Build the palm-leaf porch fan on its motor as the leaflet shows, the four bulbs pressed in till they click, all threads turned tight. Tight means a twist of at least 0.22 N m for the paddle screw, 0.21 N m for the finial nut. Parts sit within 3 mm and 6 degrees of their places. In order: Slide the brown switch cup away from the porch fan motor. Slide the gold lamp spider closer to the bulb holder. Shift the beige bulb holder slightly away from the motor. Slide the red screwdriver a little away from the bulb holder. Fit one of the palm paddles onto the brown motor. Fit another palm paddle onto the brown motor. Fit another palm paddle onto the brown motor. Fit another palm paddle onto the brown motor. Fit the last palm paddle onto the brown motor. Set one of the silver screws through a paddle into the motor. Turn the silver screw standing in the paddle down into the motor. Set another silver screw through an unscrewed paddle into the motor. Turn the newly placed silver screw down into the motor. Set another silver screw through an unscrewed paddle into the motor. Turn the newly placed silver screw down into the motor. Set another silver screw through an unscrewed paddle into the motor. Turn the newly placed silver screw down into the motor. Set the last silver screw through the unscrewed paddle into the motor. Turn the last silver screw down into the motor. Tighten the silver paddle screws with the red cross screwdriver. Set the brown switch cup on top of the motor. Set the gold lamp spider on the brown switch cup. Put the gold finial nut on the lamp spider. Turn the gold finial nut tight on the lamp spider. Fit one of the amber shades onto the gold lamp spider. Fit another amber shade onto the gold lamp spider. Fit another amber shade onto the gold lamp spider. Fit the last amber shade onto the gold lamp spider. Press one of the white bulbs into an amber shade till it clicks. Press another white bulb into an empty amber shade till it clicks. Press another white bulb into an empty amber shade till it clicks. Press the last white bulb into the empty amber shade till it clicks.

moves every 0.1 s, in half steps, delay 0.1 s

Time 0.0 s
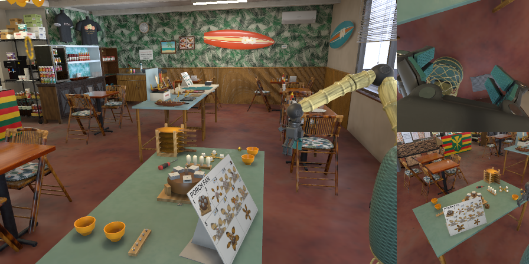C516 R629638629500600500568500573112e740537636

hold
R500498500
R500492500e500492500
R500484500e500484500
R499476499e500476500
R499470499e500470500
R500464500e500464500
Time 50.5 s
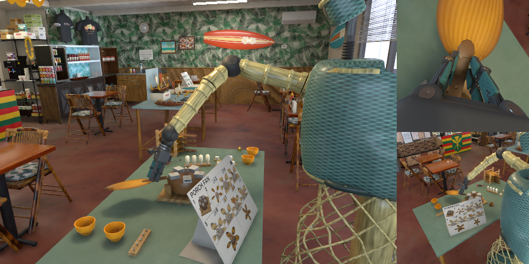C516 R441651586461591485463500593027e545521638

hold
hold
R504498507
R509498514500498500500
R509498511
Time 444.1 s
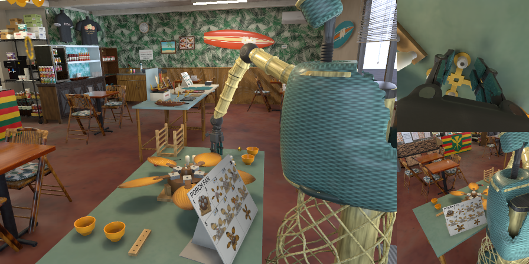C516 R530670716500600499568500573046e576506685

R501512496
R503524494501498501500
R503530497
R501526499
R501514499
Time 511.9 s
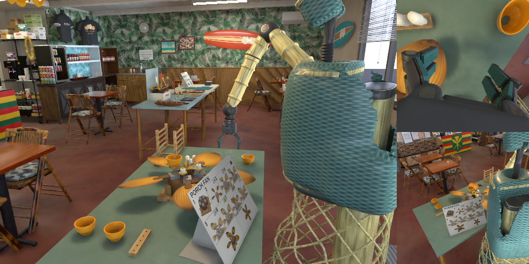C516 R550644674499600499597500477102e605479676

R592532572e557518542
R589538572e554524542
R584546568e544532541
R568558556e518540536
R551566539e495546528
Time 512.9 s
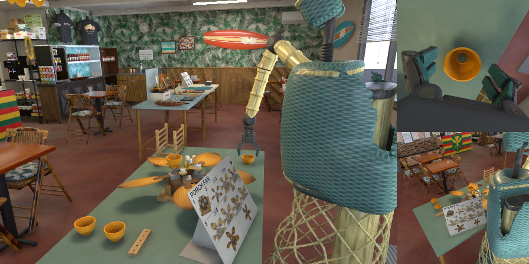C516 R580666698500600499597500477102e615494691

hold
hold
hold
hold
R498500496
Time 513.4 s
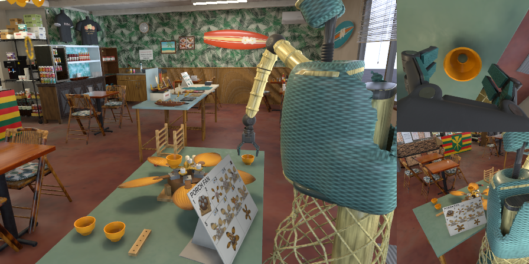C516 R580666698500600500597500476102e614494690

hold
hold
R500498500
hold
R500504497
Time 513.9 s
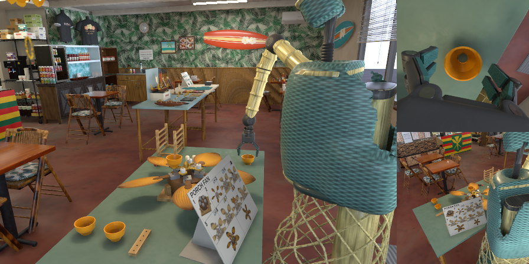C516 R580666697500600500597500476102e614494690

R500512494
R500518494
R500518497
R500512500
hold
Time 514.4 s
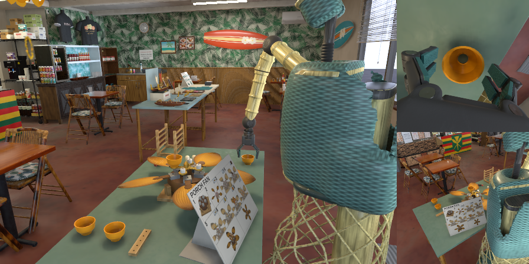C516 R580670697500600500597500476102e610497690

R500500500
R500500500501500501478
hold
hold
hold
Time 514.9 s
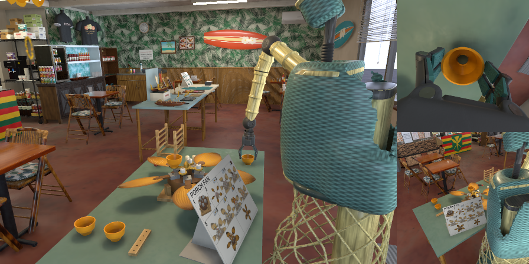C516 R580670697500600500597501476081e608496689

hold
hold
R498480496
R496458493
R479438478e531454485
R462430456500498500500
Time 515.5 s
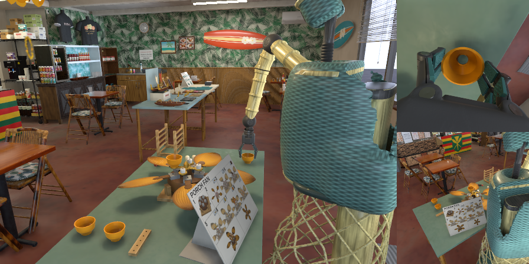C516 R579664696499600500597501476081e612490687

R440434436500494500500
R424442421499494499500e461456450
R419452414499494499500e454464449
R422460414500494500500e450472448
R421466412500494500500e449478449
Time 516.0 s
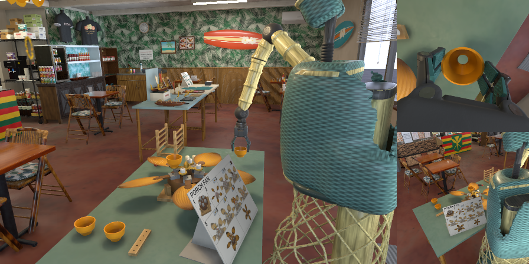C516 R561648676500600500598501481081e601478672

R418466412500494500500e452482452
R413466408499494501500e453484451
R418466409497494500500e459486453
R419466411497494500500e462490456
R418466412499494501500e463492457
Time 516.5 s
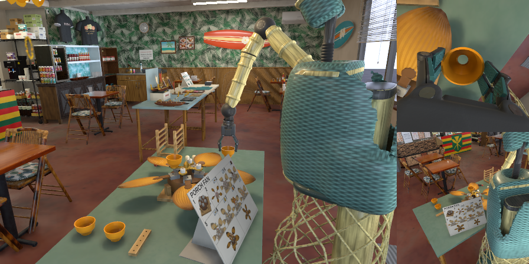C516 R538639652500600500599500487081e588473658

R416466414500494500500e463494457
R415466410500492500500e462498459
R415466410499494501500e463500460
R416466411499494501500e463500457
R418466412499494501500e463504457
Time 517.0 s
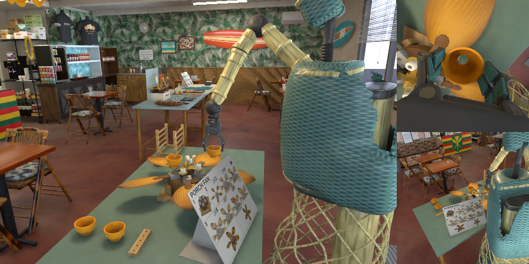C516 R515630627500600500600500492081e577472645

R418466412499494501500e463506457
R416466411499494501500e462510456
R415468410499494501500e457514455
R416476411499494501500e453520454
R419488414500494500500e450526451
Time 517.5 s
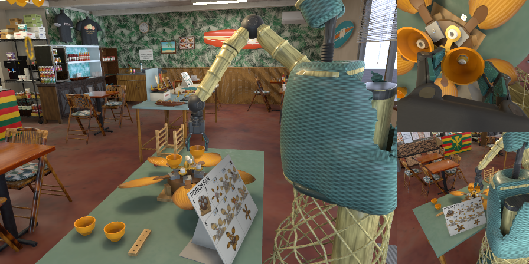C516 R492621603500600500600500498081e565475632

R432512426500494500500e447536454
R450534445e451540465
R472540471
R493536493
R501520501
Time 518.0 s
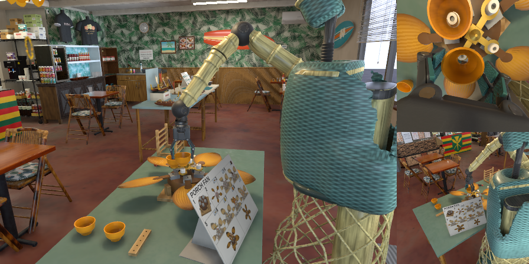C516 R478626588501600500600499502081e554484623

R501506501
hold
hold
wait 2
R501500501
R501500501
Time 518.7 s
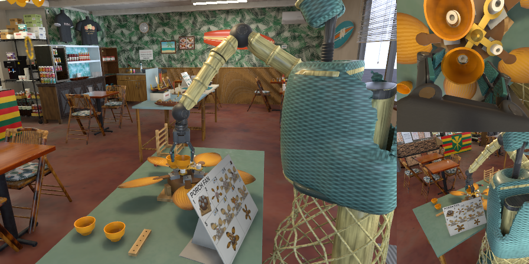C516 R478628588500600500600500502081e554484623

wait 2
R500506503499498501500
R499514504
R499522501
R500524500
R501522499
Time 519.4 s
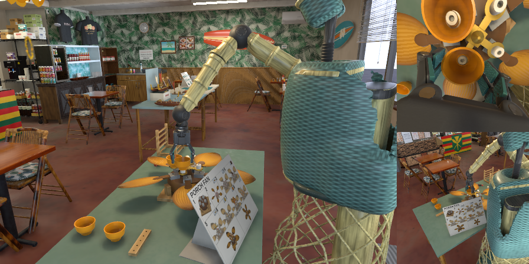C516 R478632589499600499600501502081e552487624

R500516500
R500508500
hold
hold
hold
R501500501500500500508
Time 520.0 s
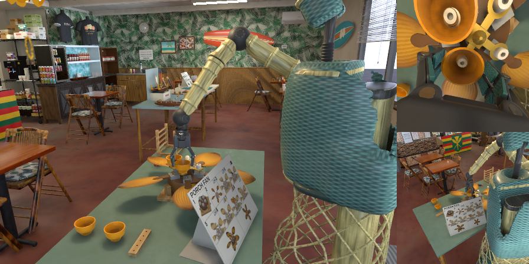C516 R478634589499600500600501502081e551488623

hold
R500498500
hold
hold
hold
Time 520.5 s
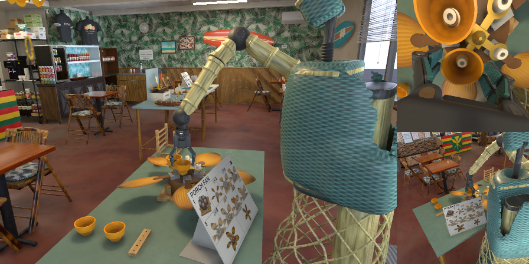C516 R478634589499600499600501502089e551488623

R500476500e512490511
R500448500
R500418500
R500398500e546448513
R500392500e549450518
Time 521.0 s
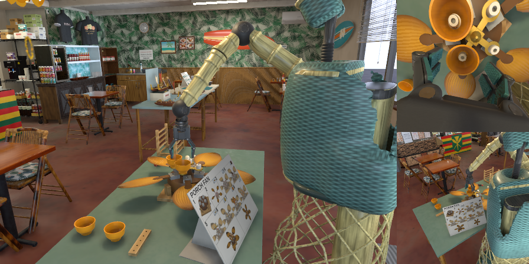C516 R478618589499600500600501502089e559479625

R501400501e546454513
R500424500e533466506
R499454499
R499480499
hold
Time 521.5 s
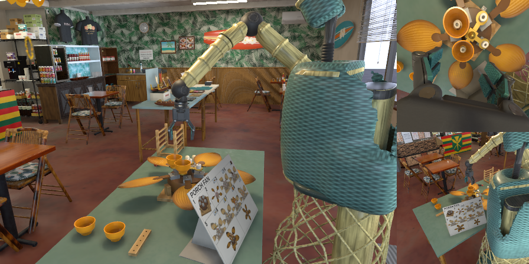C516 R478600589499600499600501502089e567471627

hold
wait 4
R499500499
hold
hold
hold
